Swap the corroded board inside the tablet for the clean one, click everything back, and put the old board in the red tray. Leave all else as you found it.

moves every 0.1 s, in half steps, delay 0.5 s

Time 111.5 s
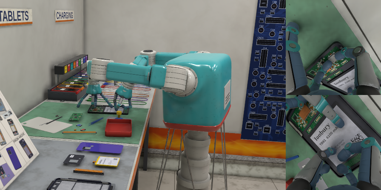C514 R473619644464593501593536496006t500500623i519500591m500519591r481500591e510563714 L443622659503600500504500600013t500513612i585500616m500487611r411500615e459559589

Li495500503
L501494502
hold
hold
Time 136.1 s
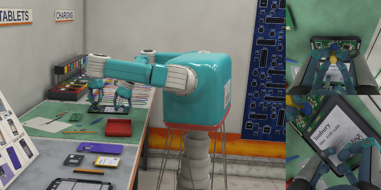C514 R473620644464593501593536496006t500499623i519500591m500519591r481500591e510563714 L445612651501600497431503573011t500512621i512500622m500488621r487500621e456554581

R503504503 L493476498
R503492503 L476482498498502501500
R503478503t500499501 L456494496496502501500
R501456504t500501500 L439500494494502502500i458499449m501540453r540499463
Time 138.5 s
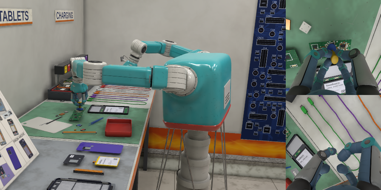C514 R478596697466594501594534498006t500500623i519500591m500519591r481500591e541551753 L425615649500596528433479571011t500514622i511500620m500490619r486500622e453560566

L503512484537500496500
L500512483537500498500
L501502485532500500500
L501478491506498498500
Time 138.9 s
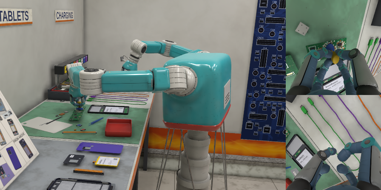C514 R478596697466594501594534498006t500500623i519500591m500519591r481500591e541551753 L425614647501585553433461563011t500514623i510500619m500490619r486500623e454567552

L501454497481498500500i461500458m500537462r542500457
L501458502482500502500
L502484499
hold
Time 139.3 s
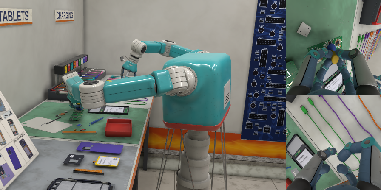C514 R478596697466594501594534498006t500500623i519500591m500519591r481500591e541551753 L425615645503568573432448551011t500514622i511500620m500490619r487500623e457576540

Lt500469474r542500456
hold
hold
L504496499t500469473i461501459m499537463r542501455
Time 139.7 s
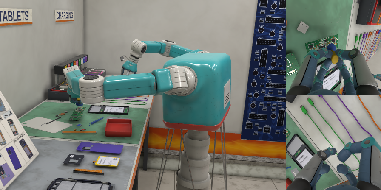C514 R478596697466594501594534498006t500500623i519500591m500519591r481500591e541551753 L425609644502575566432453556011t500514622i511500620m500490619r487500623e456569542

L504496501
hold
hold
L503490478487498498500
L505484454472498499500
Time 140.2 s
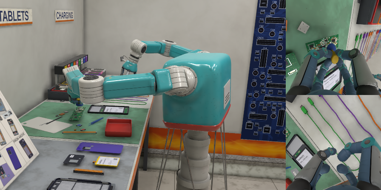C514 R478596697466594501594534498006t500500623i519500591m500519591r481500591e541551753 L425609644502575566432452556011t500514622i511500620m500490619r487500623e456569542

L507486434468498498500i461501460m499537463r542501454
L507492421468496498500i461501460m499537464r542501454
L505494416468496498500
L505496418466498499500i460501460m499537464r542501454
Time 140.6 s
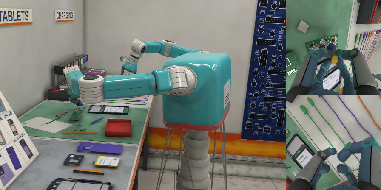C514 R478596697466594501594534498006t500500623i519500591m500519591r481500591e541551753 L426609644502576565432453556011t500514622i511500620m500489620r487500623e455567542

L505496435466498499500i460501460m499538463r542501453
L505496454470498500500i460501460m499538464r542501453
L502496476481498500500i460501459m499538463r542501453
Li460501458m499538462r541501453
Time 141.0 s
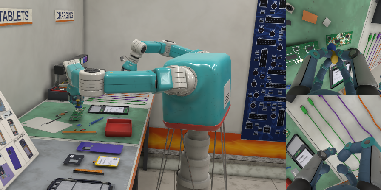C514 R478596697466594501594534498006t500500623i519500591m500519591r481500591e541551753 L426607628501589545430468564011t500513622i511500620m500489620r487500623e457559536

Li460501458m499538461r541501453
L503496501i460501459m499538462r541501454
L503498501498500501500i460501459m499538462r541501454
L501512510487502500500i460501459m499538462r541501453
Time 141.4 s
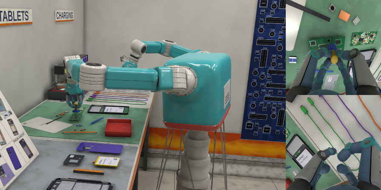C514 R478596697466594501594534498006t500500623i519500591m500519591r481500591e541551753 L427607615501597524429484568011t500513622i511500621m500489620r487500622e457555536

L500526517478504499500i460501459m499538462r541501453
L500524513485504499500i460501459m499538462r541501453
L501518504t499469473i460502459m499538462r541501453e496500514
L503516497i460502459m499538462r541501452
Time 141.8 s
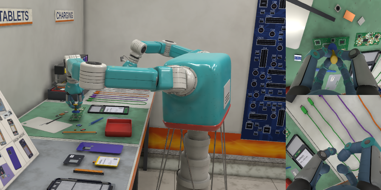C514 R478596697466594501594534498006t500500623i519500591m500519591r481500591e541551753 L427607615501598522429485568011t500513621i512500621m500489621r487500622e457555536

L502510499i460502459m499538462r541501453
L502498499i460502459m499538462r541501453
L502484499i460502459m499538463r541501453
L502472499i460502460m498538463r541501453
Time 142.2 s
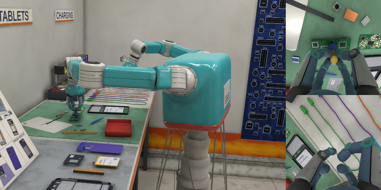C514 R478596697466594501594534498006t500500623i519500591m500519591r481500591e541551753 L427612617502599512430493571011t500513621i512500621m500489621r487500622e455555543

L502466499i460502460m498538463r541501453
L502478499i460502460m498538463r541501453
Li460502459m498538463r541501452
Li460502459m498538463r541501452
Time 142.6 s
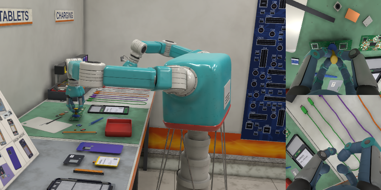C514 R478596697466594501594534498006t500500623i519500591m500519591r481500591e541551753 L427613617501599511430493571011t500513621i512500621m500489621r487500622e455555543

Lt499469473i460502459m498538463r541501452
L506496504t499469473i460502460m498538463r541501453
L519496530498500501500t499469473i460502460m498538464r541501453
L533496558t499469473i460502460m498538463r541501452
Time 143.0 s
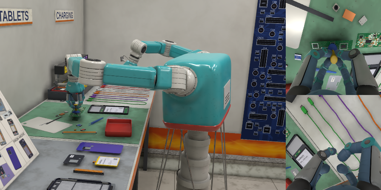C514 R478596697466594501594534498006t500500623i519500591m500519591r481500591e541551753 L427608617501599512430493571011t500513621i512500621m500489621r487500622e455553543

L545496580497502503500t499469473i460502460m498538464r541501452
L550498589497502503500t499469473i460502460m498538464r541501452
L552496594t499469473i460502460m498538464r541501452
L551498592499500503500t499469473i460502460m498538463r541501451
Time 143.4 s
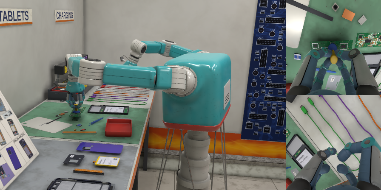C514 R478596696466594501594534498006t500500623i519500591m500519591r481500591e541551753 L428608619501599511430493571011t500513621i512500621m500488621r487500622e455553545

L544500578497502503500i460502460m498538463r541501451
L535502560i460502460m498538463r541501451
L520500533i460502460m498538463r541501452
Li460502460m498538463r541501452
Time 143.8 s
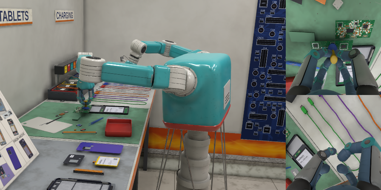C514 R478596697466594501594534498006t500500623i519500591m500519591r481500591e541551753 L439608638500600509431493572011t500513621i512500621m500488621r487500622e453553561

Li460502460m498538463r541501452
Li460502461m498538464r541501452
L502500499i460502461m498538464r541501452
L499510503497500499500i460502461m498538464r541501452
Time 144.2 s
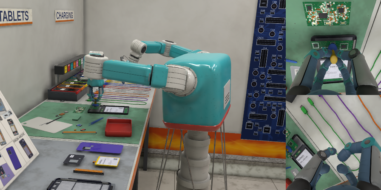C514 R478596697466594501594534498006t500500623i519500591m500519591r481500591e541551753 L446609651499600507432494573011t500512621i512500621m500488621r488500622e455553574

L497520503497498499500t499469472i460502460m498538464r541501451
L497520503t499469472i460502460m498538464r541501451
L500514500t499469472i460502460m498538464r541501451
L502510499t499469473i460502461m498538464r541502452
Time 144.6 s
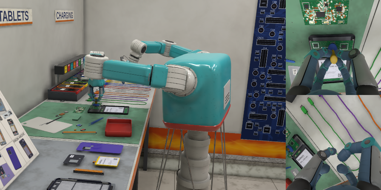C514 R478596697466594501594534498006t500500623i519500591m500519591r481500591e541551753 L446609651499600508432493573011t500512621i512500621m500488621r488500622e455553574

L502508499t499469473i460502461m498538464r541502452
L502508499t499469473i460502461m498538464r541502452
L501508497502500499500i460502460m498538464r541502451
L501508496513500500500t499469472i460502460m498538464r541502451
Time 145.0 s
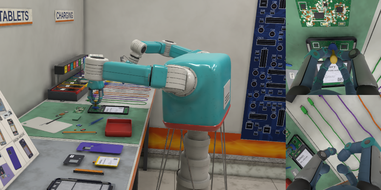C514 R478596697466594501594534498006t500500623i519500591m500519591r481500591e541551753 L445613652499600507431495572011t500512621i512500621m500488621r488500622e455556576

L502508493525500500500t499470473i460502460m498538464r541502451
L501508491532500500500i460502461m498538465r541502451
L501508489534500499500t499469473i461502462m498537466r541502451
L501508489534500499500i461502463m498537467r541502450
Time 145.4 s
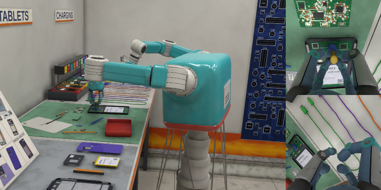C514 R478596697466594501594534498006t500500623i519500591m500519591r481500591e541551753 L445614652499600507431494572011t500512621i512500621m500488621r488500622e455556576

L500506487534500499500t499468472i462502465m498536469r542502450
L499506485534498499500t499468471i462502466m498535470r542502449
R502496499 L499508484534498499500t499467471i463503467m498535471r542502449
L500508483534500499500t499467470i463503467m498535471r542502448
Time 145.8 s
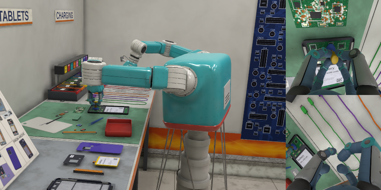C514 R478596697466594501594534498006t500500623i519500591m500519591r481500591e541551753 L445614652500596528431480570011t500513622i511500620m500489619r487500622e453560564

L500512483534500499500t499467470i463503469m498534472r542502448
L500512483535498498500i463503469m498534472r542502447
L500512481534498499500t499466469i463503469m498534473r542502447
L501520485521500499500t499466469i464503470m497534473r542502447
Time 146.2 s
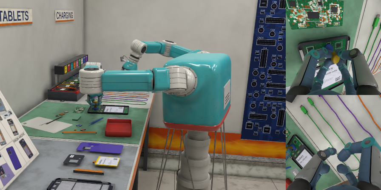C514 R478596697466594501594534498006t500500623i519500591m500519591r481500591e541551753 L445614651500587550431464563011t500515623i511500619m500490619r486500623e454565551

L500522494i462503466m498535470r542502448
L501520502t499469472i461503463m498537466r541502450
L501516502t499470473i460503462m498538465r540502451
L500506500t499470473i460503462m498538465r540502452
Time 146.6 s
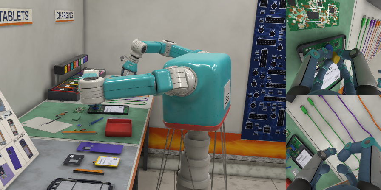C514 R478596697466594501594534498006t500500623i519500591m500519591r481500591e541551753 L445614648501573569430451552011t500513622i511500620m500489620r487500622e457572539

L500492500495500498500i460503462m498538465r540502452
L501470502483500500500i460503461m498538464r540502452e489462523
L501452504473500501500t499472476i461503465m498536468r539502456
L503462501479500501500t499476482i466503474m497531477r536503465
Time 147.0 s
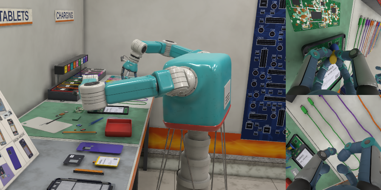C514 R478596697466594501594534498006t500500623i519500591m500519591r481500591e541551753 L445615647501569572431448550011t500512620i512500622m500488621r488500620e458574537

Lt499478484i469503477m497528480r534503469
Lt499477483i469503477m497528480r535503467
Lt499476483i468503476m497529479r535503467
L504496499500498500500t499476483i468503476m497529479r535503467
